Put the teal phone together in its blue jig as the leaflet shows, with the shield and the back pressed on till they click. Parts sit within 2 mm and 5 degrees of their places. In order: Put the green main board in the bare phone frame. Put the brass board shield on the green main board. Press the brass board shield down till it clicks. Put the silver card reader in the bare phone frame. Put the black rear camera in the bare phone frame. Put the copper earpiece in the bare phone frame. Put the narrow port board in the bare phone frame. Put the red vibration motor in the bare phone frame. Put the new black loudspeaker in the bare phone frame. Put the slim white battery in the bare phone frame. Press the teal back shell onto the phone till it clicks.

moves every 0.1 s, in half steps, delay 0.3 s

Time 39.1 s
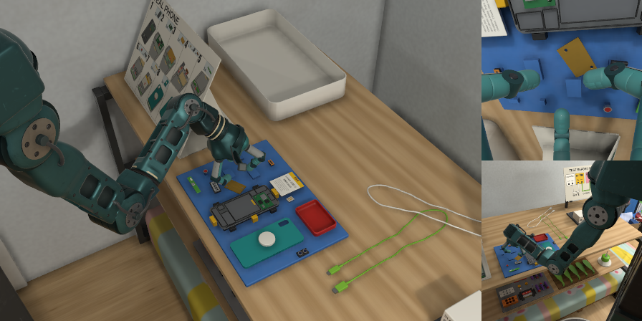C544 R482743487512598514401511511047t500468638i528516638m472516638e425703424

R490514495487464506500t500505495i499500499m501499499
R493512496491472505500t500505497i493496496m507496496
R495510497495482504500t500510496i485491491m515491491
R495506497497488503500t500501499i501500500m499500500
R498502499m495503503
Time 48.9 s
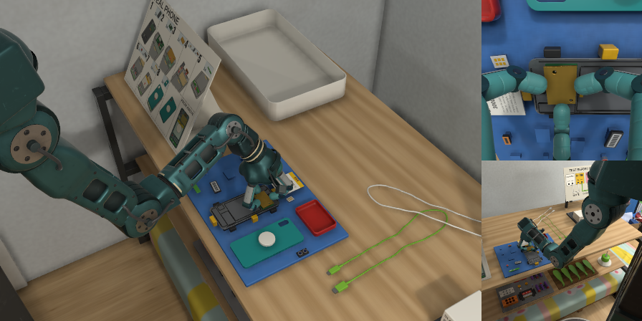C544 R497751468500600500400500503031t500474636i520512636m480511636e434702422

Rt500503499i496497498m503498498
R502502499i496497498m503497498
R502504499i496497498m503497498
R502506499i496497498m503497498
R502510499i496497498m503497498
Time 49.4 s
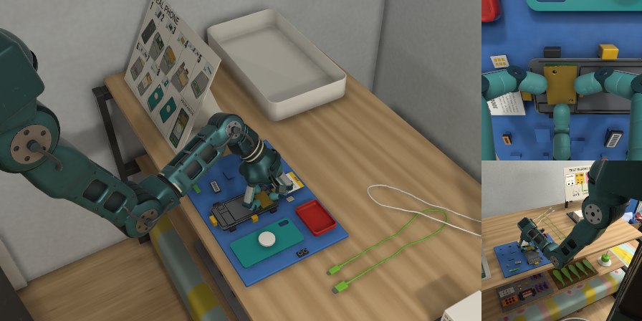C544 R497751468500600500400500503031t500475636i520512637m480511636e434702422

R502514499i497497498m503497498
R502518499i497497498m503497498
R502522499499500502500t500503499i497496499m503497499
R501524498i496496499m503497499
R501526498
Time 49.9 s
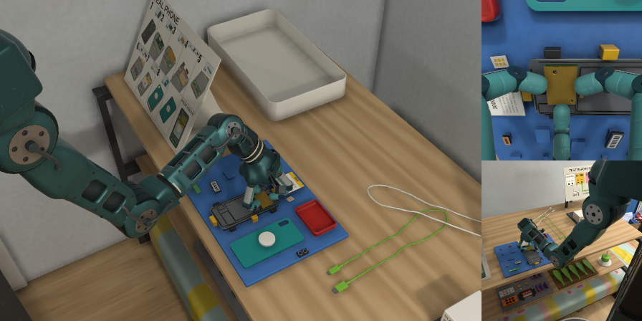C544 R497752469501600500400501503031t500475636i520512635m480511636e434702422

hold
R501526498
R501524498
R501516498
R501508498
R501502498
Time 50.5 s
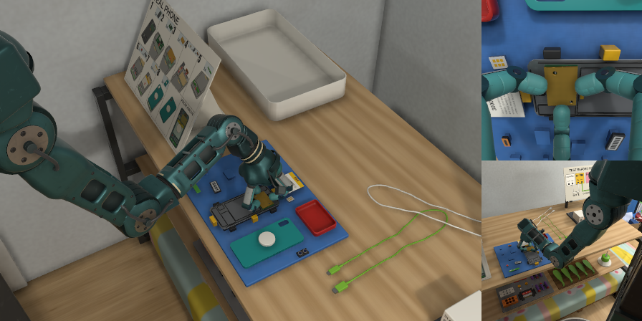C544 R497752469501600500400501503031t500475635i521512634m480511634e434702422

R501498498
hold
hold
Rt500502499i496498498
Rt500501499i499499499m501499499
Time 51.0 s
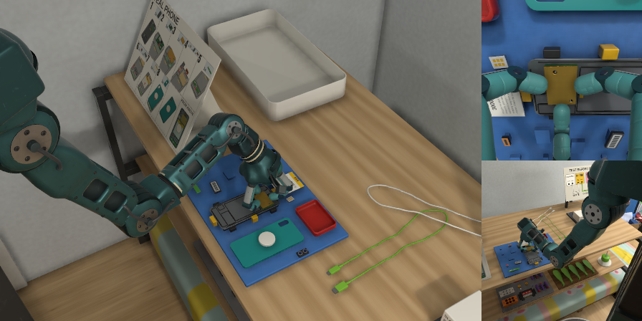C544 R497752469500600500400500503031t500475636i520512636m481511636e434702422

Rt500499500i501500500m499500500
Rt500498500i501501500m499501500
Rt500497500i502501500m498501500
Rt500497500i503502500m497502500
Rt500495500i507504500m494504500
Ri508505500
Ri505503500
Ri502501500
Rm499501500
R501496502
